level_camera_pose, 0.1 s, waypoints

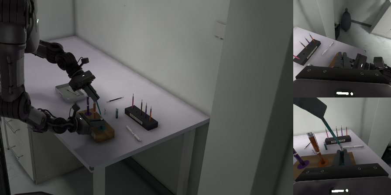R -145 923 1419, 82 21 53, 54 0 -84, 9. L -174 809 1437, 67 60 -45, -55 0 -83, 4. Base. Camera 998, 3 48 87, 100 -6 0
R464731605582521553554500416009 L456702609567560455445500417004 B500500500

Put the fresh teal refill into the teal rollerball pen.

R463731605582521553553502416000 L455703610566560455444500417000
